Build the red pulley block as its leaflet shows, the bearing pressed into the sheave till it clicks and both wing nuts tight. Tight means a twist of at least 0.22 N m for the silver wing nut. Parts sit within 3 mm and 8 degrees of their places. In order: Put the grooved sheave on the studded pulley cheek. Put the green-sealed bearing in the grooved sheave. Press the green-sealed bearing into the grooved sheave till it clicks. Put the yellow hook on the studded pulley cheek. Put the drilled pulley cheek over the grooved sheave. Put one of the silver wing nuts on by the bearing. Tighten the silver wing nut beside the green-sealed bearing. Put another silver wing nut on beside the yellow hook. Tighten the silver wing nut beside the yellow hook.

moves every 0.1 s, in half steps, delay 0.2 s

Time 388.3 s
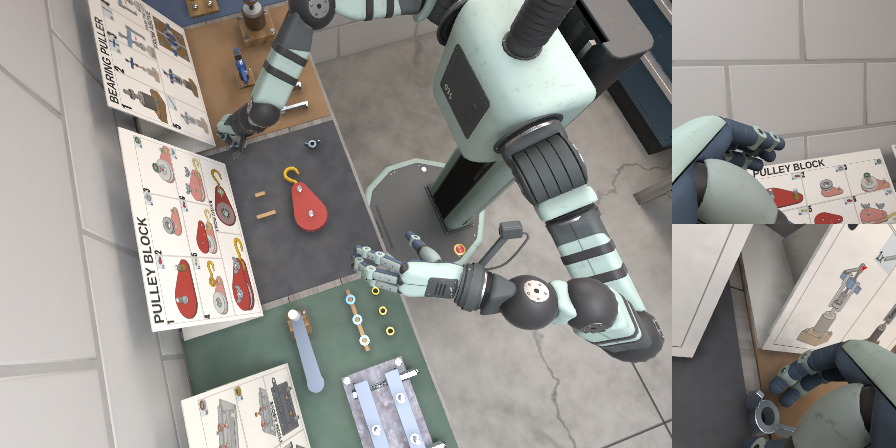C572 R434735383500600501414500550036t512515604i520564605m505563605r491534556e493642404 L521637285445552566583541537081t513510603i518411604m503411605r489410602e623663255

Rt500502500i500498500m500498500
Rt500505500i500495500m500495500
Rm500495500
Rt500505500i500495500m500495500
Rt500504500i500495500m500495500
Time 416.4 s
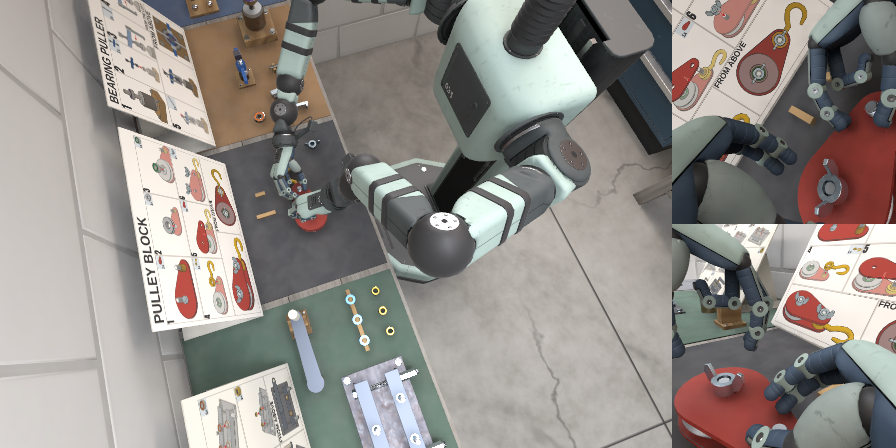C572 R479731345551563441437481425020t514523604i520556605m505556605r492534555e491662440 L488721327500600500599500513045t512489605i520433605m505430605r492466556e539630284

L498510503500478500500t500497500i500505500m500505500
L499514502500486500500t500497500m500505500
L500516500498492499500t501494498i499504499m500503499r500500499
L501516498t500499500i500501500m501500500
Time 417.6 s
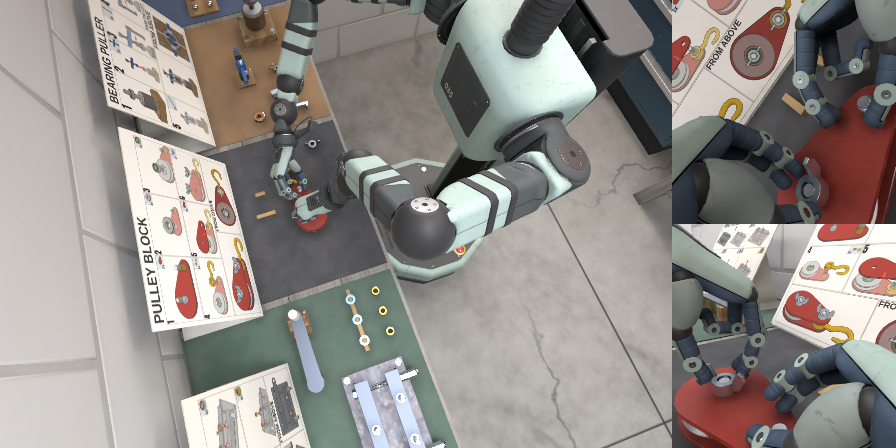C572 R479731345551563441437481425020t514524604i520556605m505556605r492534555e491662440 L487727329500600500599500515020t513476605i520444606m505444605r492466556e534633290

Rm500503501 L498498499502576501500
L497498500502576501500
L499500502502576501500
Rm499503502 L499500502502574501500i501501499
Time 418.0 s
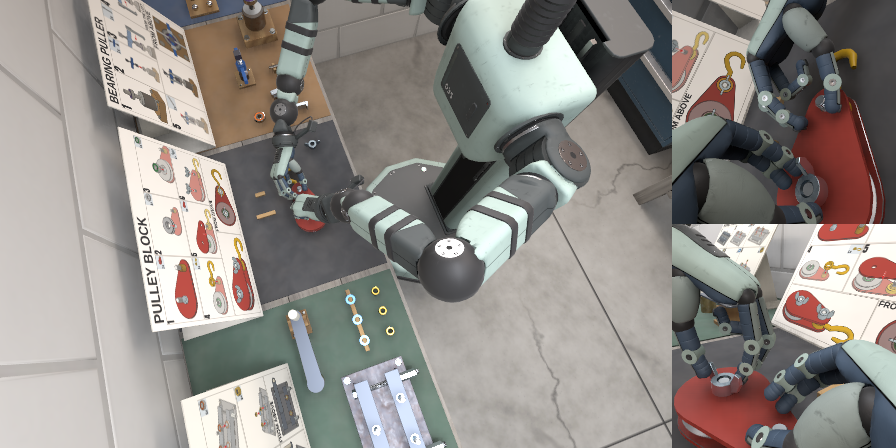C572 R479731345551563441437481425020t514523604i520556605m505556605r492534555e491662441 L486727328500600500591500460022t514478605i519443606m505444605r492466556e543635276

L499500502500576500500t499500499e492510504
L500500503500566500500
L502500501501538498500t498499500i500502500
Lt499497500i500501500m500501500
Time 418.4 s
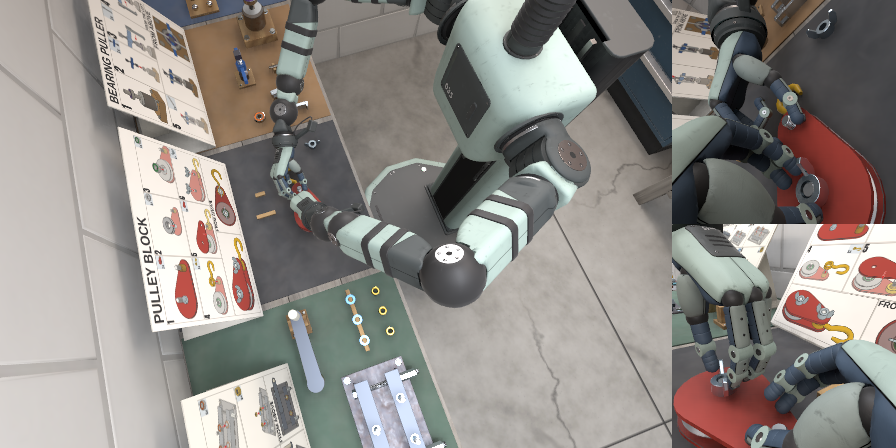C572 R479731345551563441437481425020t515523604i520556605m506556605r492534555e491661441 L486727329499600500556500417022t513478604i520443605m505444605r492466556e544636274

Lt500490498i499504499m500504499r500500498
Lt502483495i499508498m500507497
L500500500500506500500t501490497i499505498m500504498r500500497
L498500499502530501500t500499500i500503500m500501501
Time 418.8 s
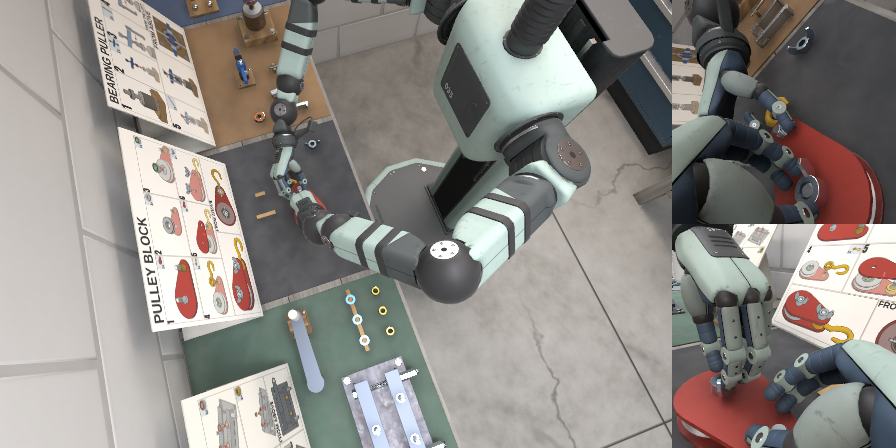C572 R479731345551563441437481425020t515523604i520556605m505556605r492534555e491661440 L486727329500600500547500412015t513473604i520444605m505446604r492466555e543637275

L498500499500550500500t499512503i501497501m500495502r500500502
L500500500500558500500i501496501m500495502
L500502500500558500500t498513503i501497501
Rm499503501 L500502497500558500500t496513503
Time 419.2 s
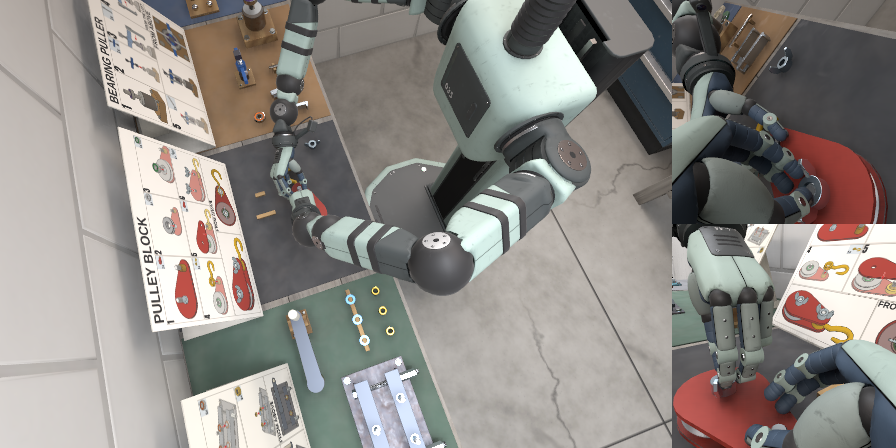C572 R479731345551563441437481425020t515523604i520556605m506556605r492534555e491661440 L485726329500600500523500403010t515468602i519445605m505446605r492466554e541636278

Rt487491500 L501504496500560500500t495514502
L501504496500558500500t493515502i501499500
L501504496500558500500t491517502
L500504493500560500500t490518502i502499500
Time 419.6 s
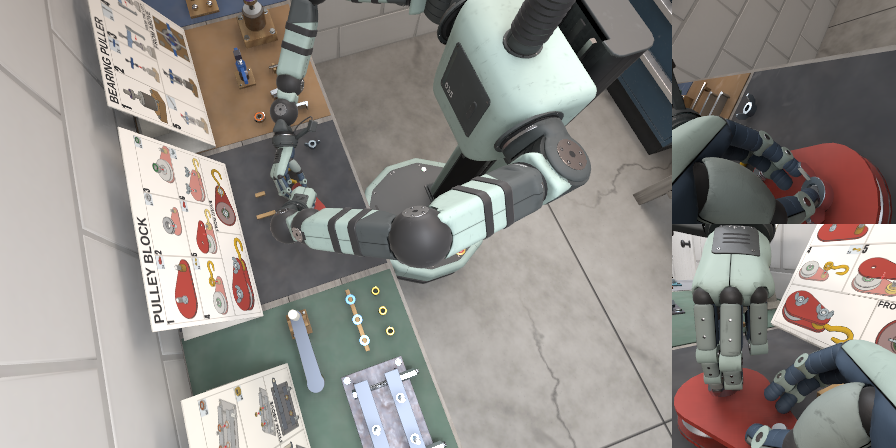C572 R479731345551563441437481425020t515524604i520556605m505556605r492534555e491662440 L485726330500600501479501402014t518470603i519443606m505444605r492466555e534637288

L500506493500552500500t488518502
Rm499501501 L499506492500530500500t487520502
Rt486489500 Lt486521502i503499500
Lt485522502
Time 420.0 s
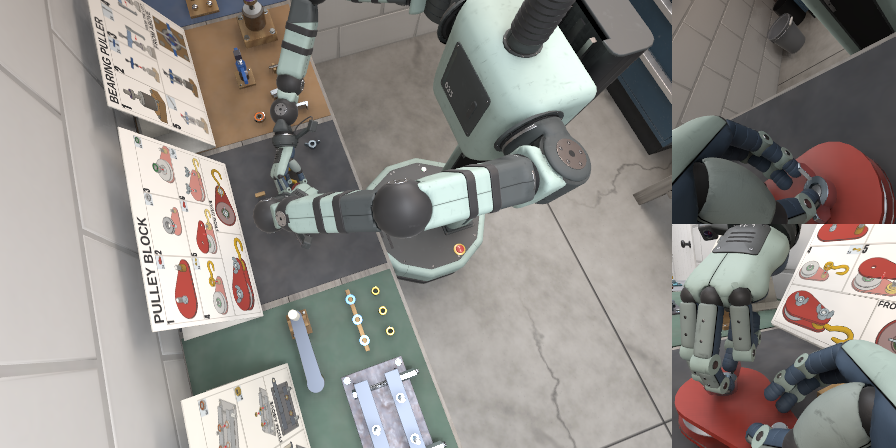C572 R480731345551563441437481425020t515524604i520556605m506557605r492534555e491662440 L485726331500600501443500418015t517471603i519444605m505444605r492466555e528639300

Lt484523501
L500506487498490499500t483527500i504496500m500497500
Rm498500501 L501506486498460499500t482532499i505491500m500494500
L501506486498432499500t482536497i505488500m500493500
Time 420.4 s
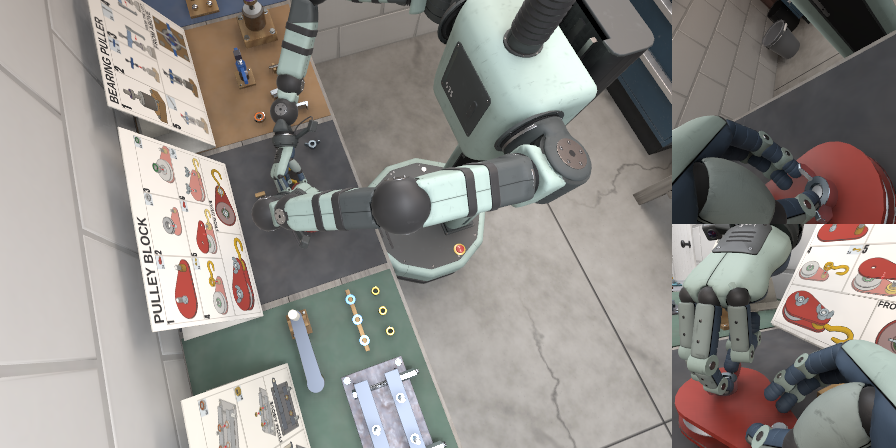C572 R480731345551563441437481425020t515524604i520556605m505557605r492534555e491662440 L485726331499600501443500418015t517472603i519444605m505444605r492466555e528639301

L498506483500420500500t485538496i504488500e539500419
Rt487488500m499499501 L492502481500426500500t491538496i499498500
L490490480497454500500t495538496i497502500
Rm500498500 L491478478497480500500t498537497i497504500
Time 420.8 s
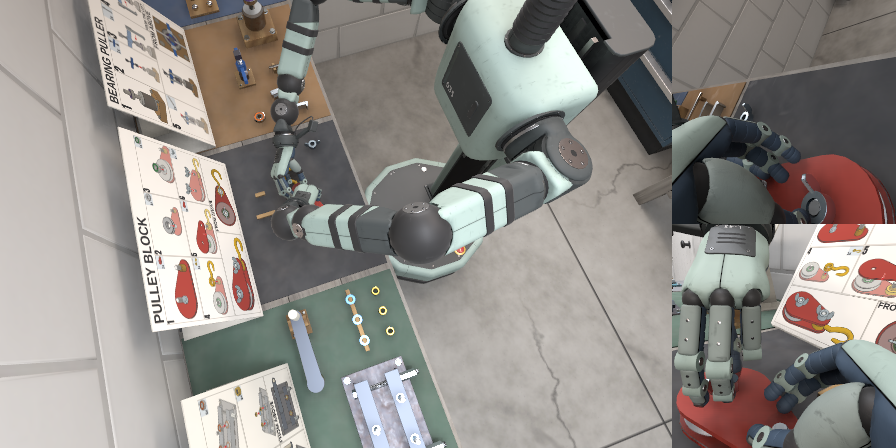C572 R480730345550563441437480425020t514524604i520556605m505557606r492534555e491662440 L487726332500600501486501401029t504476603i524432605m505437605r492466555e533637289

L493476480t499533497
L499478494t507497501
L502484501t510480503
Rt487491500 Lt508478502
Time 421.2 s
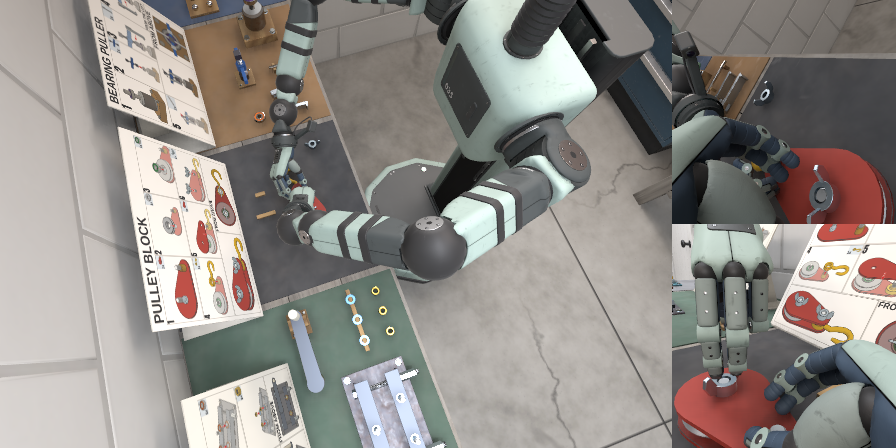C572 R479731345551563441437481425021t514522605i520556605m505555606r492534555e491662440 L485722329500600500500500400060t503509601i520436605m505436605r492466555e538634284

Rt487491500 Lt505487500
Rt487491500 Lt502494500
Rt487492500
R506514505t487487499i500504500m499504499 L503494492503494500500
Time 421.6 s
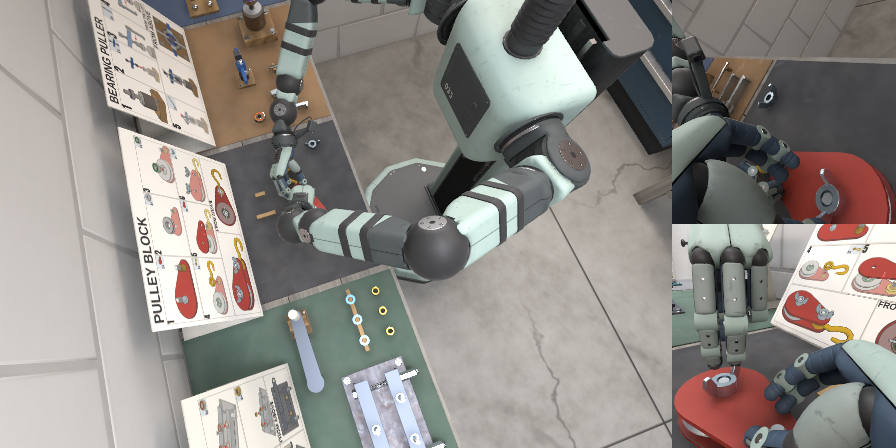C572 R479731345551563441437481425021t514522605i520556605m505556606r492534555e491661440 L486720329500600500500500400038t512487604i520436605m505436605r492466555e538633283

R506492505t487482499i500508501m499508500 L509482479511482498500
R507468508505496504500t487480498i500507500m499510499 L517468461518468499500
R509450517508486516500t490483498m500505500e501450518 L526458442525456497500
R513448530511474528500t504501500m501501500 L533452430529448495500
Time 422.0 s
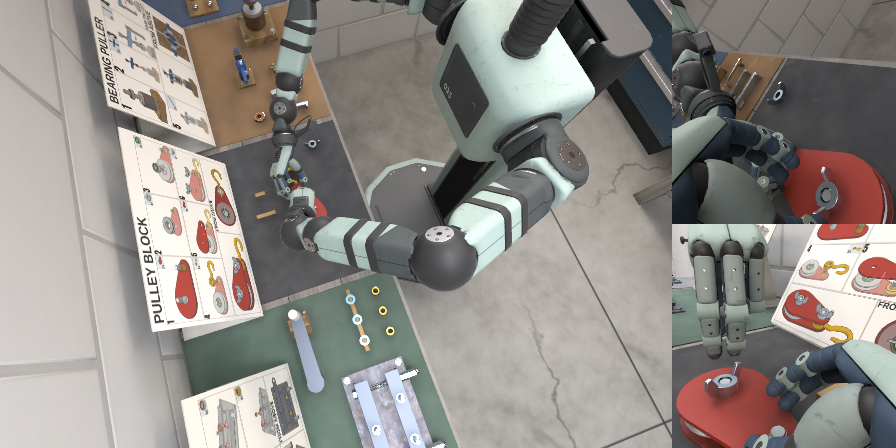C572 R480729346551564443437483424036t507513605i520561605m504561605r492534555e491660441 L486718326500600506510506401036t512485604i520436605m505436605r492466555e541633280

R517468551515464539500t509509501 L536454427531444496500
R519486565521456546500t509511501 L534454428531444496500
R517496571522454547500 L534456428529444495500
R518498572521454546500t503503500 L533456427529444495500
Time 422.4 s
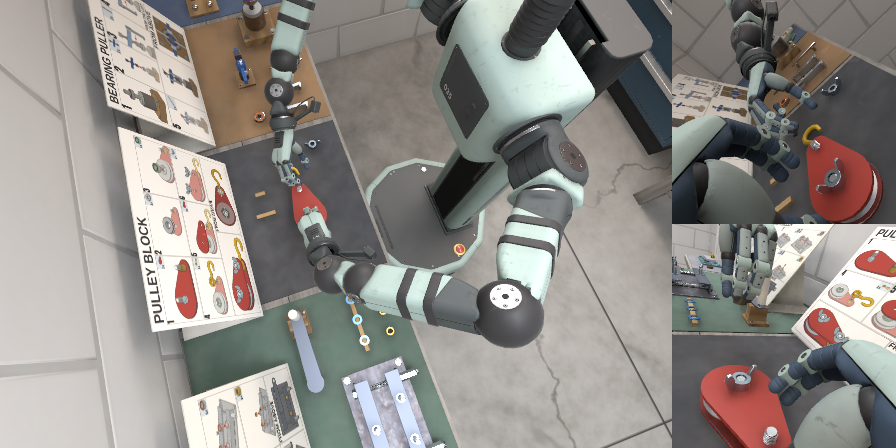C572 R482721354545580460459479411041t509510604i520563605m505564605r492534555e492647445 L493708311496596527547526416036t512485604i520436605m505436605r492466555e562635261

R521498571521454546500 L533458430531446496500
R521500571522454547500 L533458430531446496500
R520504573522454547500 L534458428532444494500
R517512561518462539500 L536456429532444494500
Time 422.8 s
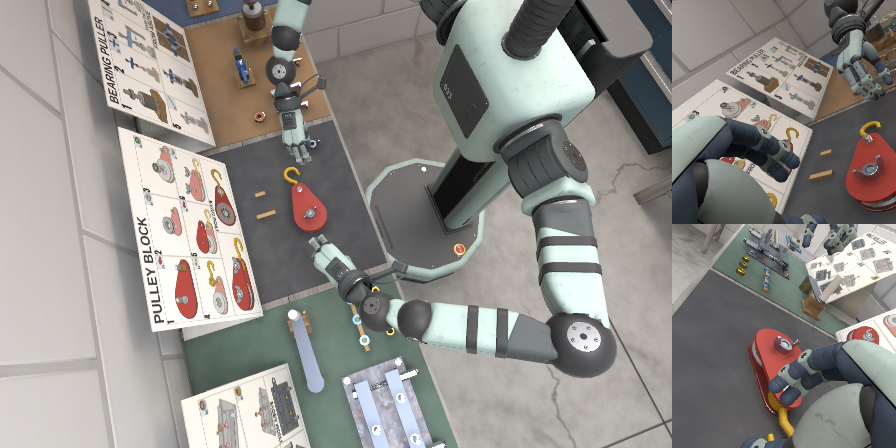C572 R485721371522597487499487401037t513515604i520563605m505564605r492534555e496631446 L500698296484588545577539450036t512485604i520436605m505436605r492466555e589641251

R511526536510478523500 L535456431529446495500
R505528516504490511500 L530462440526452495500
L522472454521462496500e557544518
R500504503500500500500 L516480469512474497500
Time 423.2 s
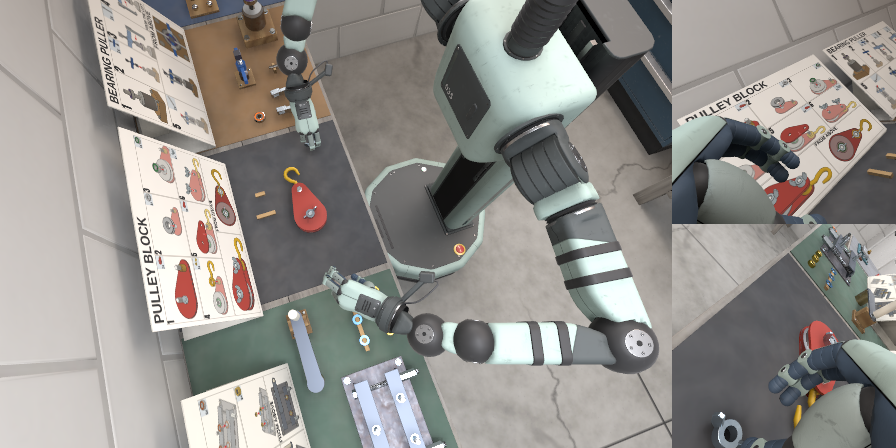C572 R487725382500600500523500403036t513515604i520563605m505564605r492534555e499622445 L507688281466577555590543496036t512485604i520436605m505436605r492466555e614655252

hold
L503496500
hold
hold
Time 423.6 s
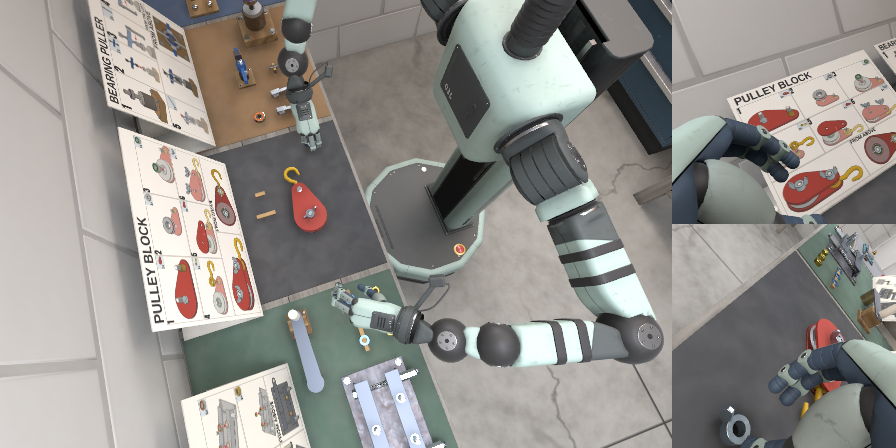C572 R487726382499600501524501403036t513515604i520563605m505564605r492534555e499622444 L510685275459573555590541514036t512485604i520436605m505436605r492466555e622662254

hold
hold
R500500503 L504496505
hold
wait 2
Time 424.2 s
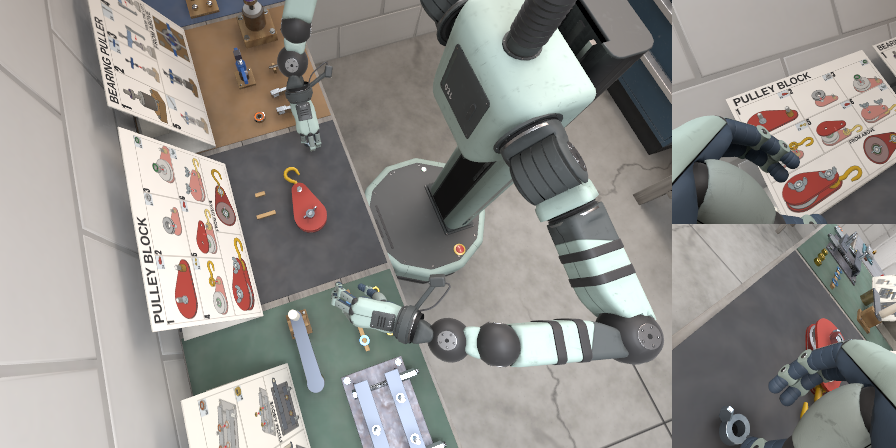C572 R487726382499600501524501403036t513515604i520563605m505564605r492534555e499622444 L510685275459573555590541514036t512485604i520436605m505436605r492466555e622662255

R499516504
R497532508
R498538506e486532499
R499534504500502500500
R502524504
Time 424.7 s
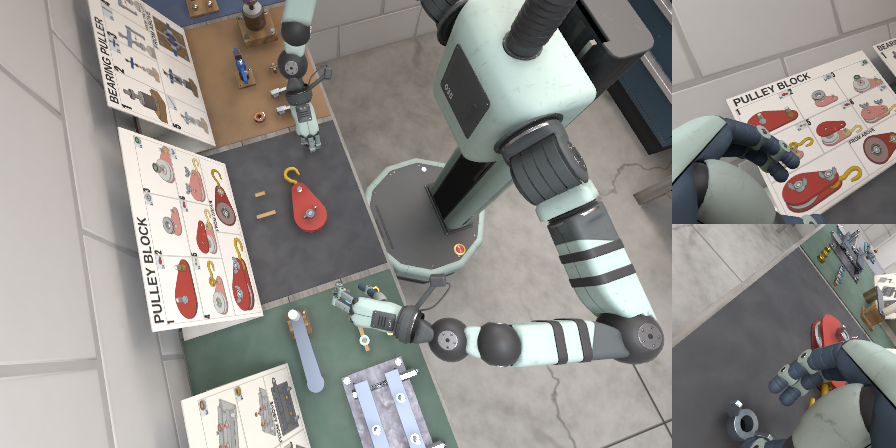C572 R486730383500600501524501403036t513515604i520563605m505564605r492534555e497625443 L510685275459573555590541514036t512485604i520436605m505436605r492466555e622662255

R502516501
hold
hold
hold
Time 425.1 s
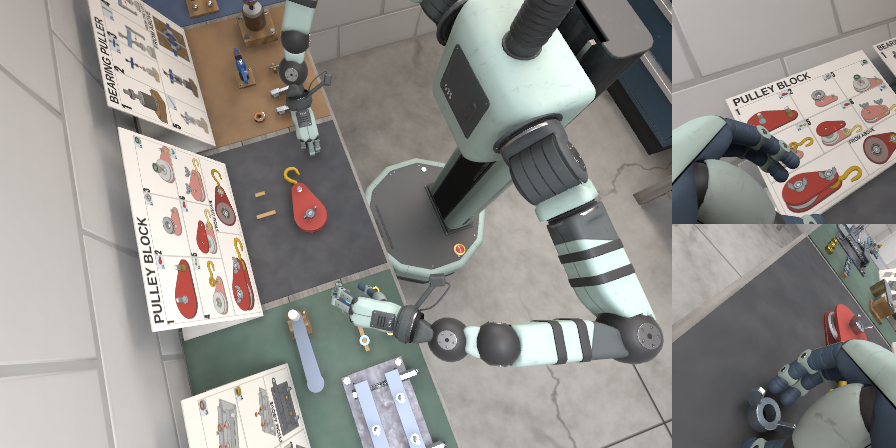C572 R486736383500600501523501403036t513515604i520563605m505564605r492534555e495630443 L510685275459573555590541514036t512485604i520436605m505436605r492466555e622662255

Rt500501500i500499500m500498500
Rt500504500i500496500m500495500
Rm500495500
Rt500504500i500496500m500495500
R502500501t500504500i500496500m500495500
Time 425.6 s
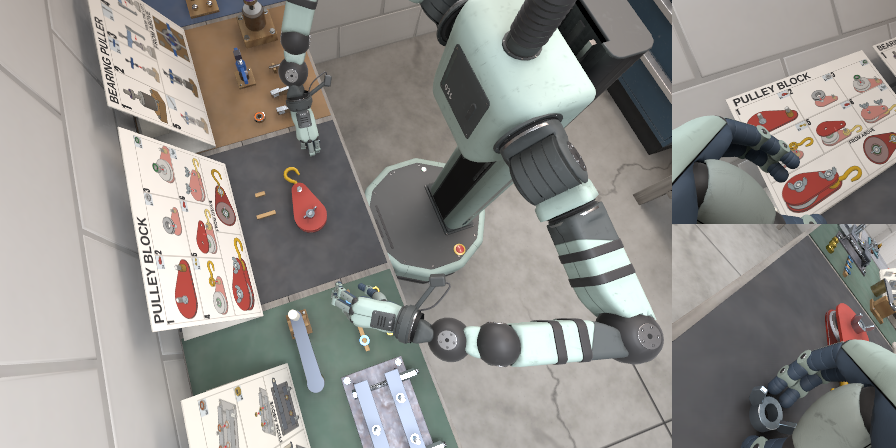C572 R486736383500600501523501403032t513517604i520561605m505561605r492534555e495630443 L510685275459573555590541514036t512485604i520436605m505436605r492466555e622662255

Rt500504500i500496500m500495500
Rt500504500i500496500m500495500
Rt500504500i500496500m500495500
Rt500505500i500496500m500495500
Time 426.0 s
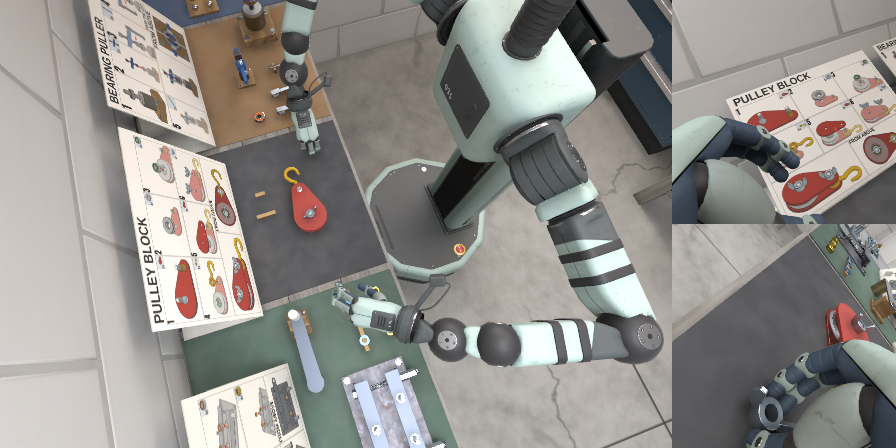C572 R486736383500600501523501403022t513521605i520556605m505555605r492534555e495630443 L510685275459573555590541514036t512485604i520436605m505436605r492466555e622662255

Rt500505500i500496500m500495500
Rt500502499i499500500m500499499
Rt500507498i499498499m500497498r500500499
Rt501513496i499495498m500495497r500500497
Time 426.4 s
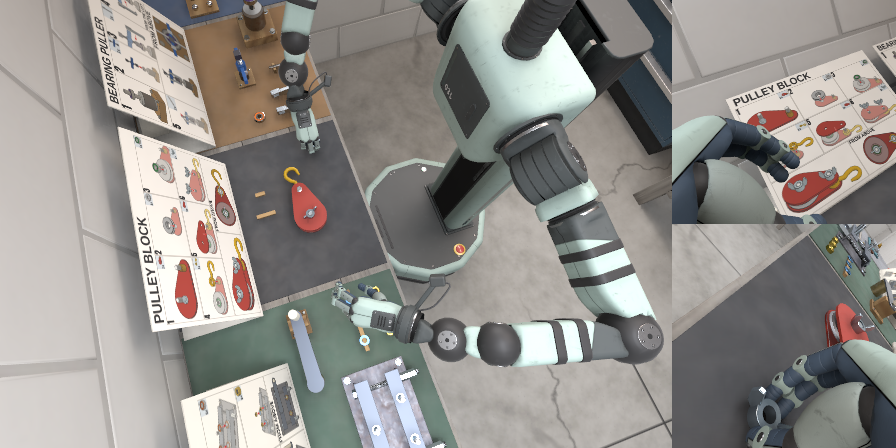C572 R486736383500600501523501403017t513523605i520553605m505551606r492534555e495630443 L510685275459573555590541514036t512485604i520436605m505436605r492466555e622662255

Rt501515496i499494498m500493497
R502496501
R502476501500494500500i499493498r500500498
R501454496500486500500r500500498
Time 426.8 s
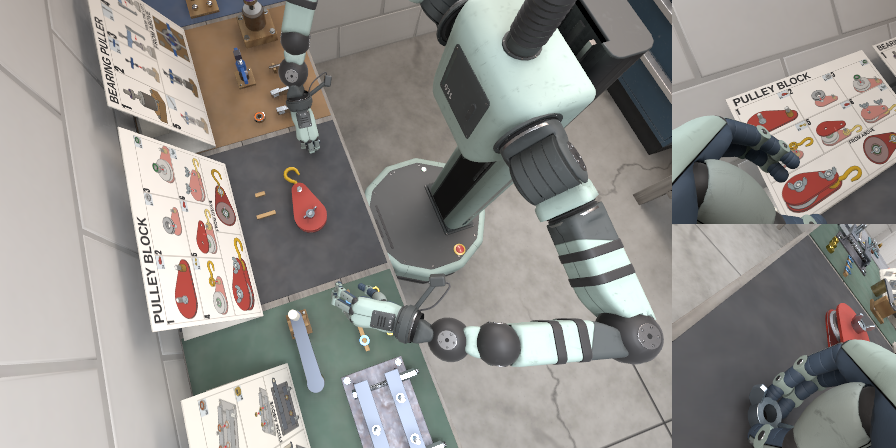C572 R486736383500600501523501403015t513525604i520553605m506551605r492534553e495630443 L510685275459573555590541514036t512485604i520436605m505436605r492466555e622662255

R498438483500470500500r500500498
R494434465500452500500
R488454440500442500500r500500498
R483482419500442500500
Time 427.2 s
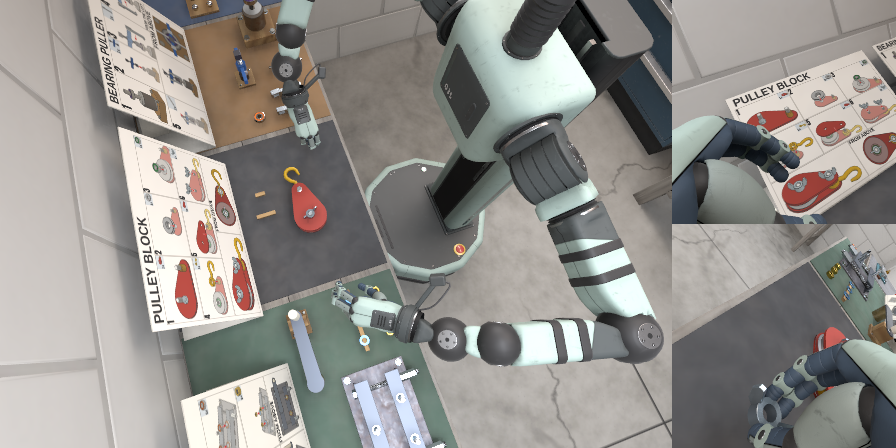C572 R486726380500600501539501408014t513525604i520553605m506551605r492534551e497624441 L510685275459573555590541514036t512485604i520436605m505436605r492466555e622662255

R481498410500442500500
R482502408500444500500t500513496r500501498
R482504411500446500500
R483508419500450500500
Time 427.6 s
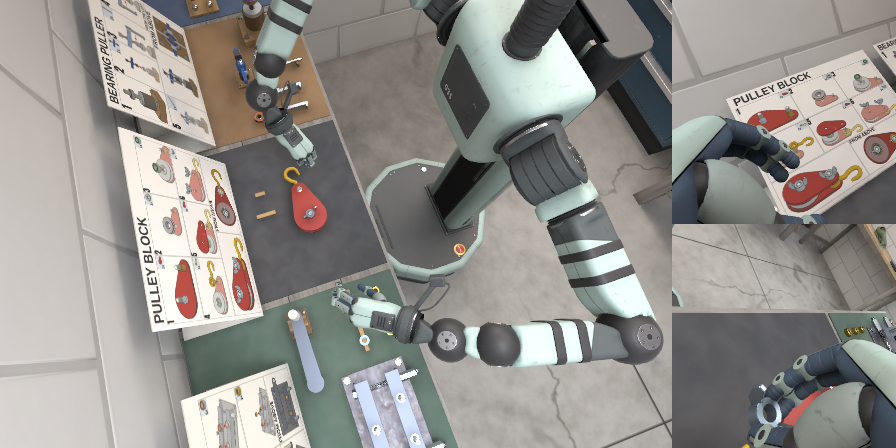C572 R481722362500600501575501434014t513525604i520553605m506551605r492534549e495625421 L510685275459573555590541514036t512485604i520436605m505436605r492466555e622662255

R492516448497466500500
R497522480499486502500r500501499
R498516499
hold
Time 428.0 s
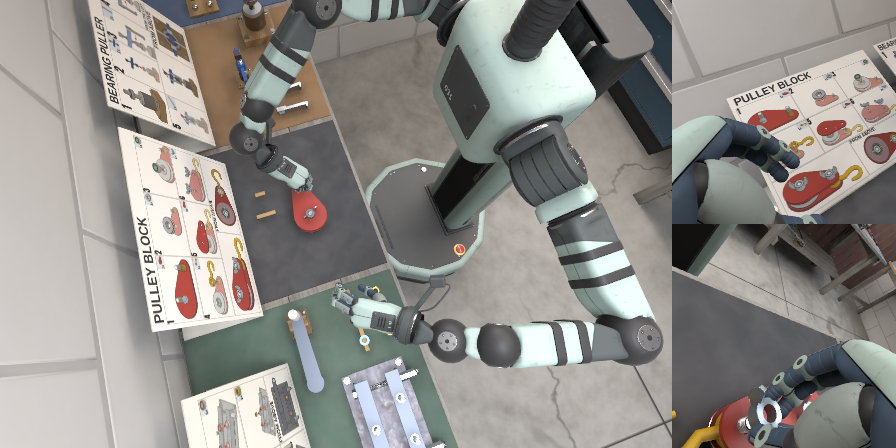C572 R479725347500600501592500460014t513525604i520553605m506551605r492535547e495637401 L510685275459573555590541514036t512485604i520436605m505436605r492466555e622662255

hold
hold
R502500501500490500500
R501504498498482499500
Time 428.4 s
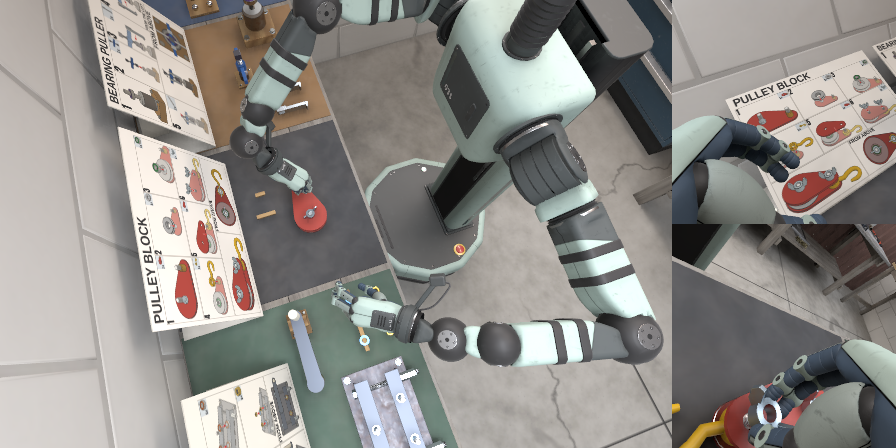C572 R479726347499600501592501460014t513525604i520553605m506551605r492536546e495639399 L510685275459573555590541514036t512485604i520436605m505436605r492466555e622662255

R503510500500486500500
R500512503
R500506503
hold
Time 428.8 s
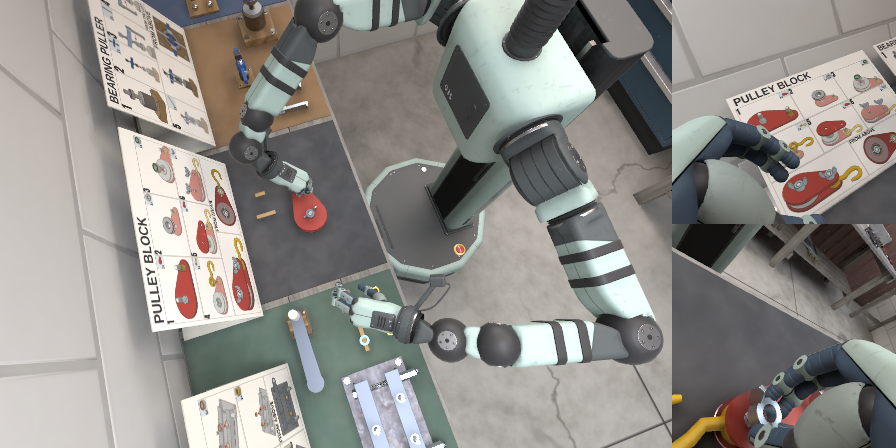C572 R479728346499600501595501469014t513525604i520553605m506550605r492536546e495641397 L510685275459573555590541514036t512485604i520436605m505436605r492466555e622662255

hold
hold
R500500503500546500500
R502498501500594500500
R502498501499610502500e481466594
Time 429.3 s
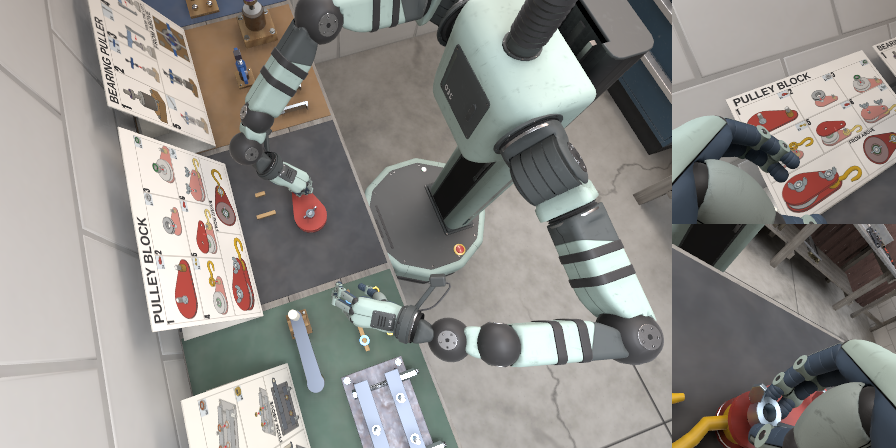C572 R479728346499600501595501469014t513525604i520553605m506550605r492536546e496642396 L510685275459573555590541514036t512485604i520436605m505436605r492466555e622662255

R502498501497610500500
R503496500500610500500t503514496m499494498
R504496498500602500500
R504496498499564502500
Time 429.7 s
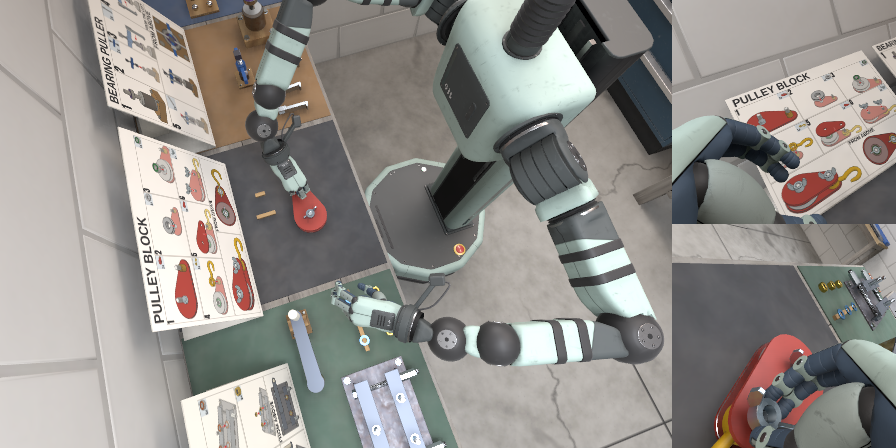C572 R478729347500600501547501412014t511525604i520552605m506550605r492536546e492635415 L510685276459573555590541513036t512485604i520436605m505436605r492466555e622662255

R504496498497522500500
Rt505515496i500495499
hold
Rt504511497i499497499m500496498 L500500507t500502500i500498500m500498500
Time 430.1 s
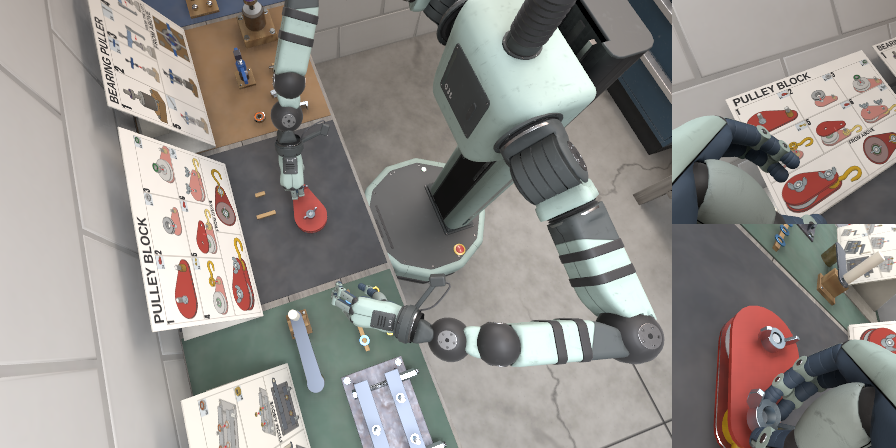C572 R479728347500600501500501400014t511524604i520552605m505550605r492536546e492632421 L510685275459573555590541514036t512485604i520436605m505436605r492466555e622662255

R501498498t501504499i499499499m500499499 L493508525502502497500t500505500i500494500m500494500
Rt499500500i499500500m500501500 L482518547505504494500t500505500
Rt499500500i500501500 L470528573508508489500
Rt500500499m500501500 L462536589511510486500
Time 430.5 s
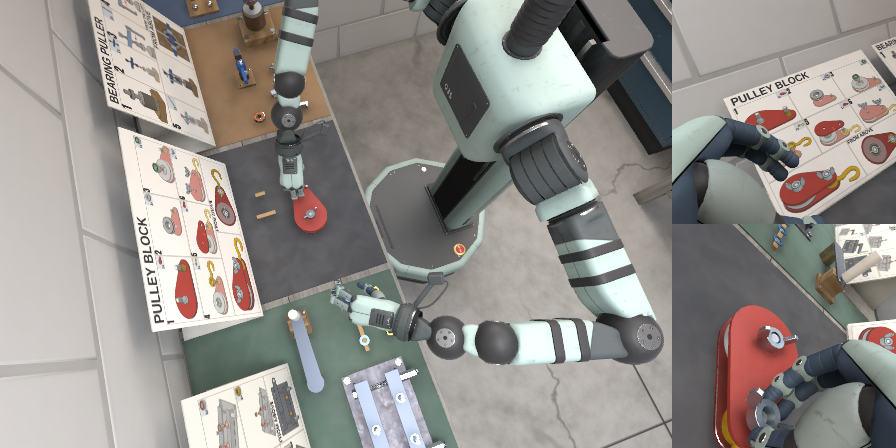C572 R479728347500600500499500400015t511523604i520552605m505550605r492536546e492632422 L509686277460573556591540513040t512487605i520434605m505434605r492466555e621661254

Ri500502500m500502500 L459540597511510486500
R500496503t500499500i500504500m500504500 L459540597512510487500
R500484503t501495500i500507500m500509500r500499503 L461540598512510487500
R502470504500498500500t502494500i500507500m500509500r500499504 L460540595511510486500
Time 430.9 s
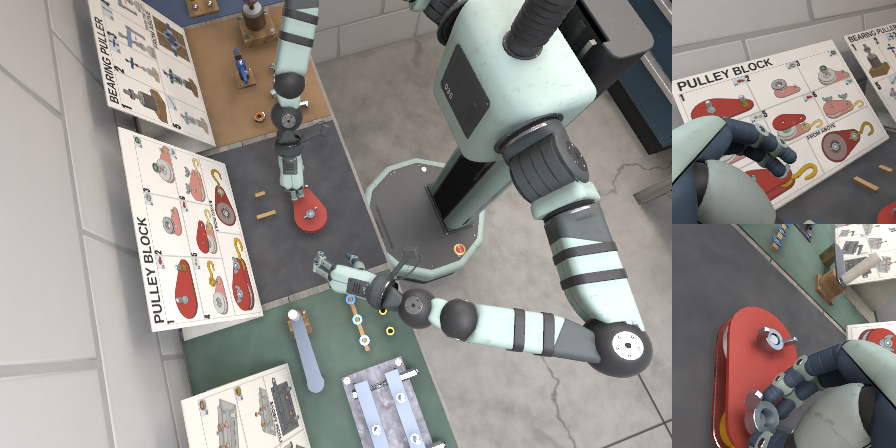C572 R479728346500600500500500400019t511521604i520553605m505551605r492536546e492632421 L501693295471572563595530510047t512490604i520430605m505431605r492466555e605650250

R504466508496490499500t502497500r500500505 L460542595511510486500
R505468514487480498500t501500500r500499505 L461548594511510486500
R506474522478470496500r500499504 L468566579511510486500e399532531
R508480526474462495500r500499503 L476580557510510487500
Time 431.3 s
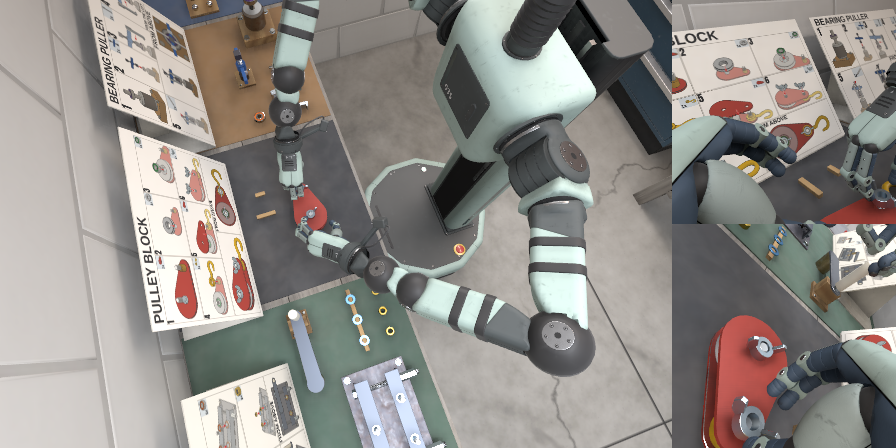C572 R479723347500600499503499400032t512516604i520561605m505561605r492535550e493629423 L492703316484568571598519504047t512490604i520430605m505431605r492466555e579643252

R509484527472458494500 L489570532506506492500
R509484524474460495500r500500501 L496544512504502498500
R508490516482474497500 L502522501
L503506500500500500500
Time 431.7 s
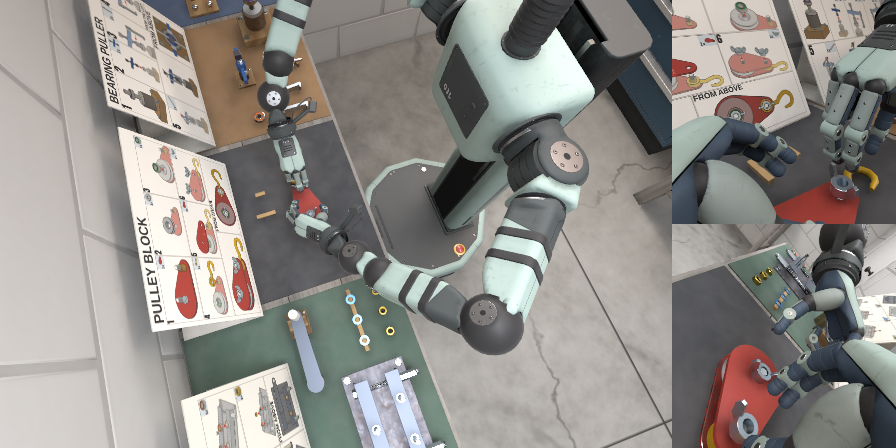C572 R480719351507598481529480406032t512517604i520561605m505561605r492534555e492633433 L486718329496564577600509498047t512490604i520430605m505430605r492466555e562651259

R502498501
hold
hold
L502498501
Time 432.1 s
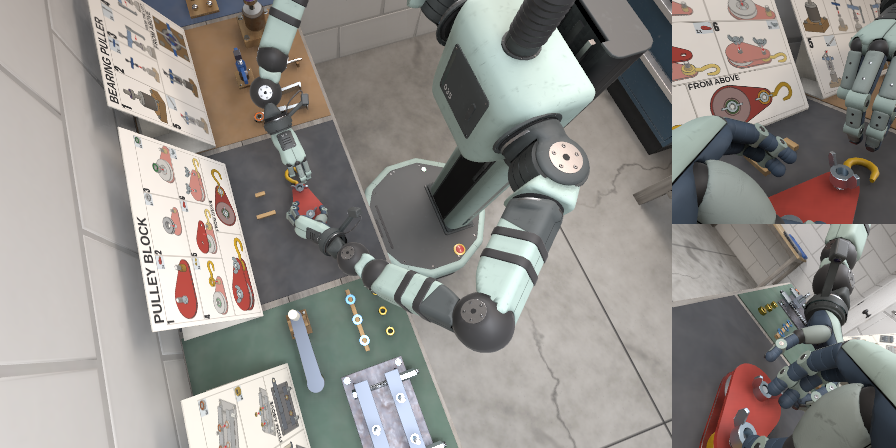C572 R481717353511596475539473412032t512517604i520561605m505561605r492534555e492635435 L486721329496564577600509498047t512490604i520430605m505430605r492466555e560653259

hold
L503498500
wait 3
Rt504502500i500504501m500501500
Rt524514498i501517500m500511503r500499506
Rt541531488i502539492m500534501r499506528
